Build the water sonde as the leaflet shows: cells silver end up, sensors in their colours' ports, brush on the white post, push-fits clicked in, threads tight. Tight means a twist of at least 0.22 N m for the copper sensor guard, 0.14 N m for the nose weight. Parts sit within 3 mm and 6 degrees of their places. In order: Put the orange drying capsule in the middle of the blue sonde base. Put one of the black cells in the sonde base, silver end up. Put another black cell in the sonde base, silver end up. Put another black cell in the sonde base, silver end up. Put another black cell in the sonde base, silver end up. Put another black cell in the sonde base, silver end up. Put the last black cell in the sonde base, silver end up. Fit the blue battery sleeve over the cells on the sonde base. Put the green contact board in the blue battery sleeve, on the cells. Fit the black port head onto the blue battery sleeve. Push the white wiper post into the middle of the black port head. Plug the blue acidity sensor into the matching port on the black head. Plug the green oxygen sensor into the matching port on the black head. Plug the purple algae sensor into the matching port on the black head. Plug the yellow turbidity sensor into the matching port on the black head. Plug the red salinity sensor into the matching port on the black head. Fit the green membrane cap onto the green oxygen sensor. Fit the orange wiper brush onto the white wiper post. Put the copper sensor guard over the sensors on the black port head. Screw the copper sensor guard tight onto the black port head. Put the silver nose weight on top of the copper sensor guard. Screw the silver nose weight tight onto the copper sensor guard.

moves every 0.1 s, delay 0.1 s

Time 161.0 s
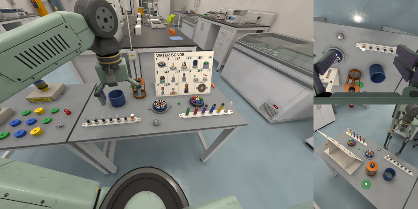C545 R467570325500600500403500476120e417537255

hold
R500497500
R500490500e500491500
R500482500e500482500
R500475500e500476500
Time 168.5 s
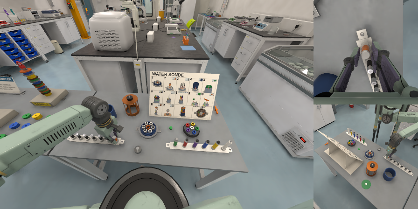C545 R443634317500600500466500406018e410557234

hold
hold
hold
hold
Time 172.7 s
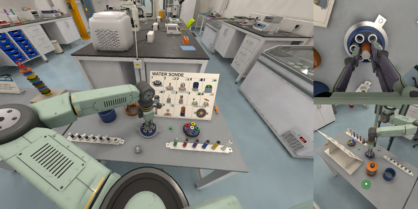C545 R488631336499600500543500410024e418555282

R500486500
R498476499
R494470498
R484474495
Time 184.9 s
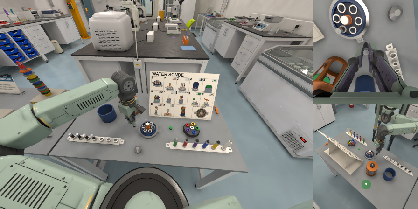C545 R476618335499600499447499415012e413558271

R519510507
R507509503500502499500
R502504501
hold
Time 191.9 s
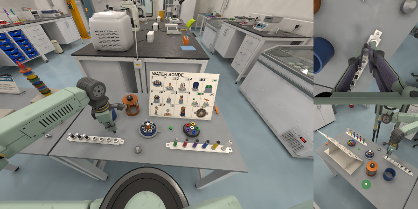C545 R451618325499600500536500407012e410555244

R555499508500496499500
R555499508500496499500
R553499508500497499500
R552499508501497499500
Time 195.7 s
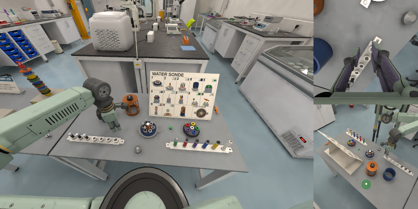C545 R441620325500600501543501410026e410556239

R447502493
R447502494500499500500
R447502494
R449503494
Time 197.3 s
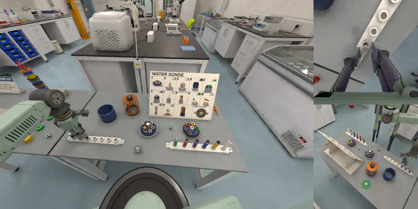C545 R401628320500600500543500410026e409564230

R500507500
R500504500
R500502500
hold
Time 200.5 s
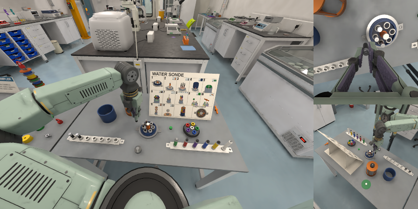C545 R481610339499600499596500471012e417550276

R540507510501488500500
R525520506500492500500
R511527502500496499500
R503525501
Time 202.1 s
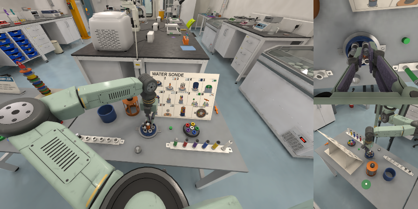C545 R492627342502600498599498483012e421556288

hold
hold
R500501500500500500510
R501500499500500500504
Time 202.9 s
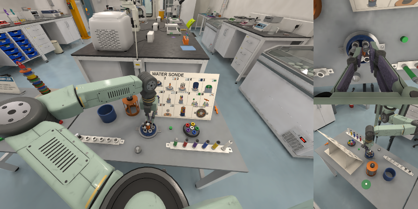C545 R489620342502600498598498481016e420554285

R461491492500509500500
R450498490500511500510
R444502489500512500500
R443502488500513500500
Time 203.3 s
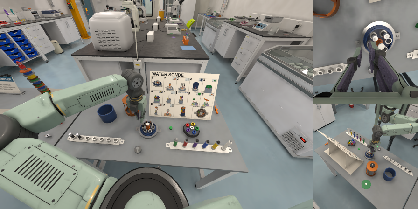C545 R469619337502600499594498466023e413556269

R444502488500513501500
R443502488501512501500
R444502488501512501500e492515461
R443502488500513501500e494514464
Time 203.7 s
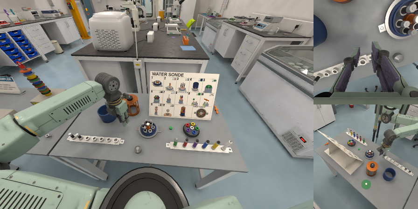C545 R449620333502600499588498452026e408562252

R443502488500513501500
R442502488500513501500
R443502488500513501500
R445502488500512501500
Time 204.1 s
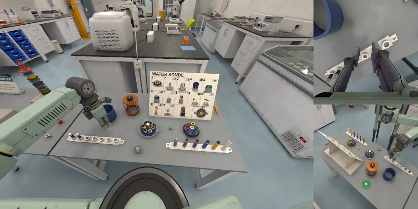C545 R425621328501600499577499436026e407566240

R444502488500512501500
R444502488500512501500
R446502489500512501500
R449503490501512501500
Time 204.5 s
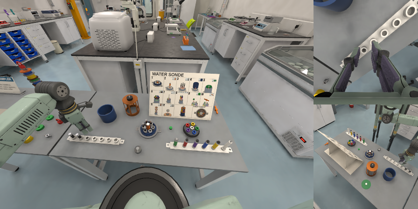C545 R402622323501600499565499424026e408568234

R463508493501509501500
R478512496500505501500
R492510499
R498504500
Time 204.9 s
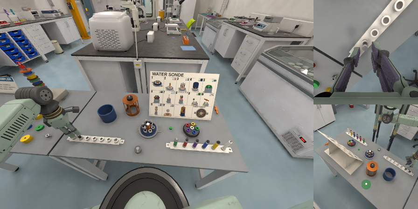C545 R391625321501600500558499419026e407571233

hold
hold
R501505501
R501510501
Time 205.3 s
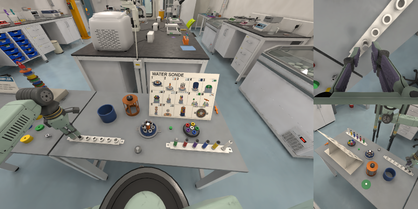C545 R391626321500600500558500419026e407571233

R500512501
R500510500
R500507500
R500504500
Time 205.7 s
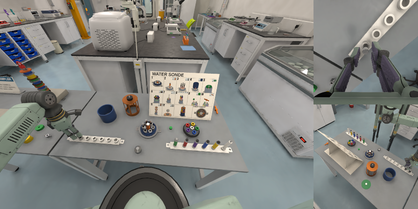C545 R391630321500600500558500419026e407573233

hold
R500501500
R500500500500500501474
hold
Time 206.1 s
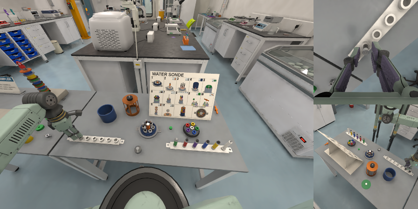C545 R391631321499600500558500419025e407573233

R500500500
hold
hold
hold
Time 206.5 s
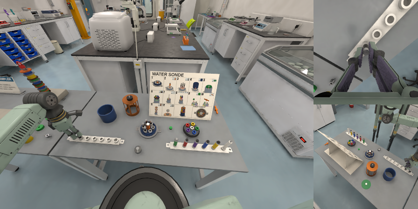C545 R391631321499600500558500419012e407573232

hold
hold
R500498500
R500490500
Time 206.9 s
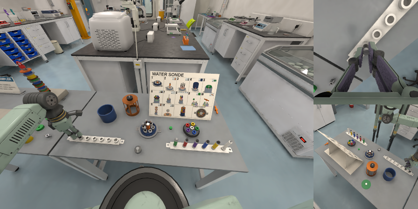C545 R391631321499600500558500419011e407573232

R501481500
R506473501
R514472502500501499500
R530478504500502499500
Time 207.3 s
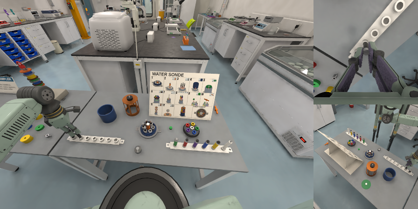C545 R394621322499600500558500418011e408568233

R543488506500502500500
R553494507500503500500
R554495508
R554494508500503499500e499497513
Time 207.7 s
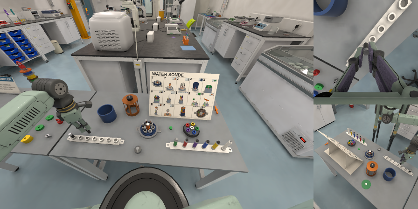C545 R413617324499600500555501417011e408565234

R555494508500503499500
R555494508500503499500
R555495508500502499500
R555495508500503499500
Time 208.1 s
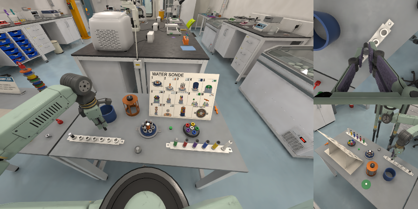C545 R435615327499600500552501415011e408563242

R555494508500503499500
R555494508500503500500
R555494508
R555494508500502499500
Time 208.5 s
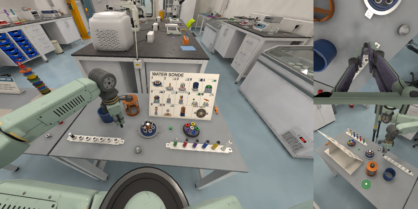C545 R461612331499600500549501413011e409558255

R554495507500503499500
R553496507500503499500
R554496508500503499500
R552498508500503499500
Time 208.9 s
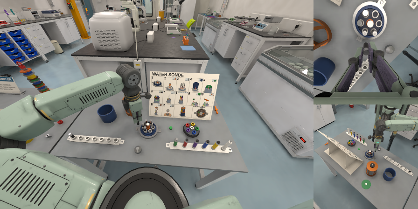C545 R481611333499600500545500411011e415553272

R547502507
R533513505500501499500
R518524503500501500500
R506527501
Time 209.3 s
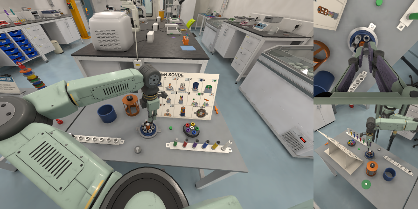C545 R495615336499600500543500410011e421552285

R502523500
R500513500
hold
hold
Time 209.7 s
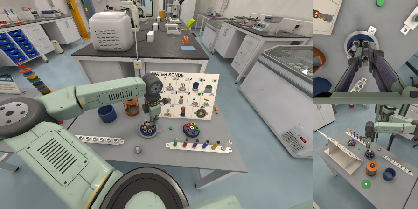C545 R496622336499600500543500410011e420555287

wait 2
R500503500
R499505500
R499507500
R500507500
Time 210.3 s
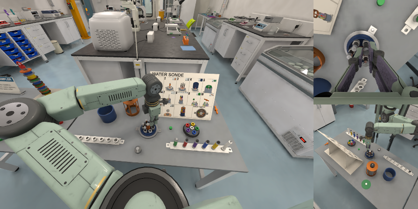C545 R495623336499600500543500410011e420555287

R500508500
R500510500
R500509500
R500506500
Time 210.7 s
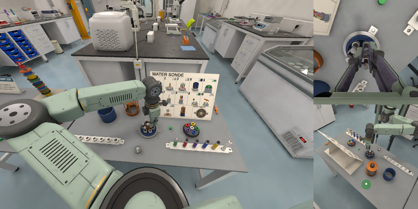C545 R495627336499600500543500410011e420557287

R500503500
hold
hold
R500501499499500500510
R501500499499500500505
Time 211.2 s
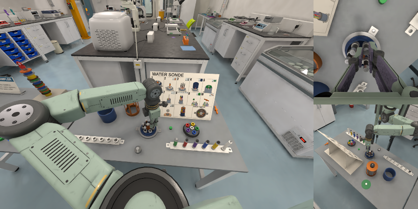C545 R495627336499600500543500410011e420557287

R500491499500500500500
R497481499
R486479498
R473484497
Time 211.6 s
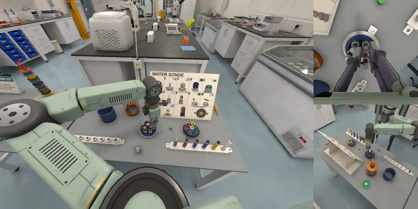C545 R495623335499600500543500410017e419555285

R458492495
R447498494500500500509
R442501493
R443502493
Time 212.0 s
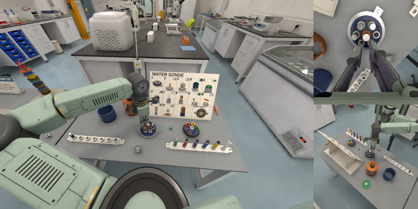C545 R474620333500600500543500410023e412557267

R443502493
R442502493
R443501494
R443501494e496511468
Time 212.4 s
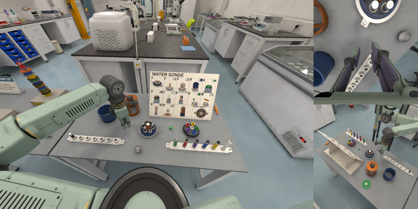C545 R453621330500600500543500410026e408561250

R443501493
R443502493
R443501493
R443502494
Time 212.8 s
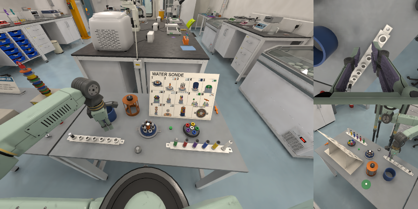C545 R427621327500600500543500410026e408565239

R442502494
R443502493
R443501493
R443501493
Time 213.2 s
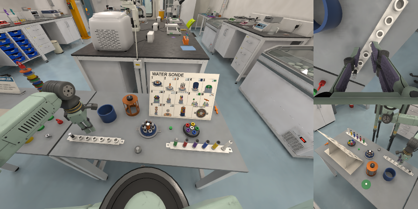C545 R406622325500600500543500410026e408567235

R444502494
R450503495
R462508496
R479512498
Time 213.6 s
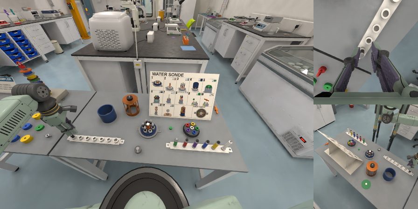C545 R384623322500600500543500410026e407568236

R491509500
hold
R500500500
hold
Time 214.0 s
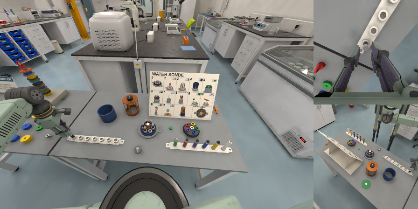C545 R380626322500600500543500410026e407569236

R500501500
R501505501
R501510501
R501512501
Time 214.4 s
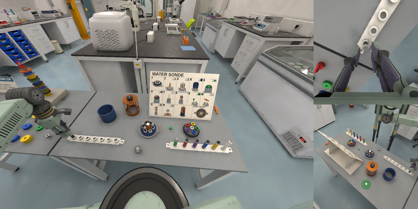C545 R381628322499600500543500410026e407570236

R500510500
R500507500
R500505500
hold
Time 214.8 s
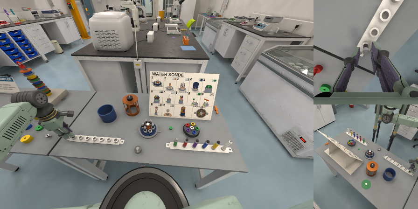C545 R380631322499600500543500410026e407572236

hold
R500500500500500499474
hold
hold
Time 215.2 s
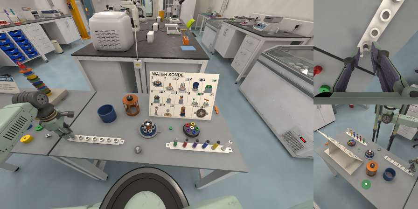C545 R380631322500600500543500410018e407572236

hold
hold
hold
R500498499
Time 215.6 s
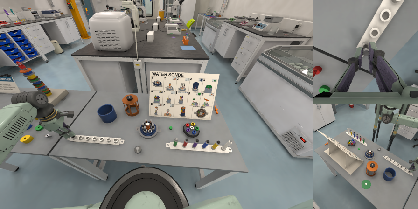C545 R381631322500600500543500410012e407572236

R500489499
R501479500
R506471501
R515470501
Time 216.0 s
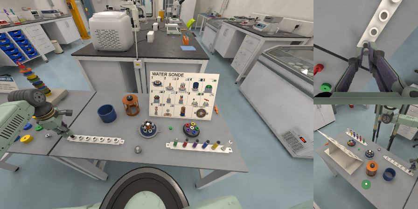C545 R381625322500600500543500410012e407568236

R531479502
R546489503501500500500
R556494504
R557495504
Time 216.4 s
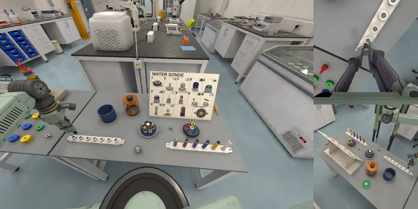C545 R398617323499600501543501410012e408564233

R559495504
R557496504e500497506
R558495504e500495511
R557495504500500500500e500493513
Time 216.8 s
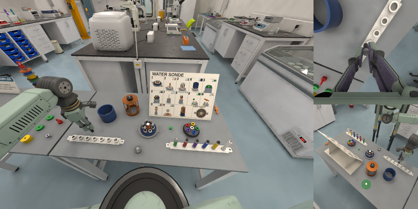C545 R419615324499600501543501410012e409562235

R558495505
R558496504
R558495504
R558495505501501499500
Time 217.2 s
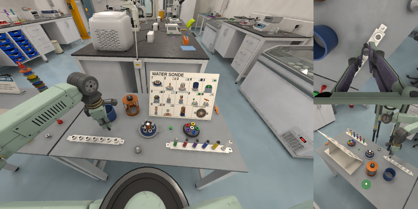C545 R445613326498600501543502410012e409557243

R559495505
R558495504
R559495504
R557495504
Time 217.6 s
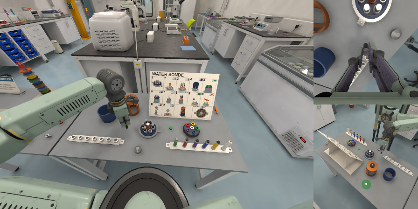C545 R469611328498600502543502410012e412552258

R556496504
R552499504e513497544
R537511503501500499500e507516538
R521523502e502521525
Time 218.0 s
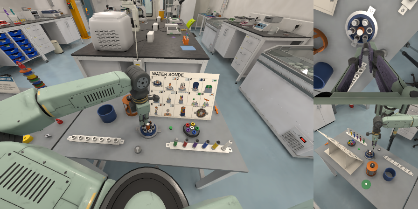C545 R488610329498600502543502410012e417550276

R508528501e500516512
R502524500500500500500e499510505
R500514500e499506502
hold
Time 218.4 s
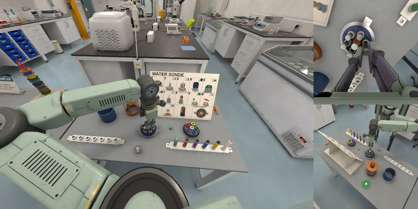C545 R492621329499600502543502410012e416555279

hold
hold
R500503501
R500506501
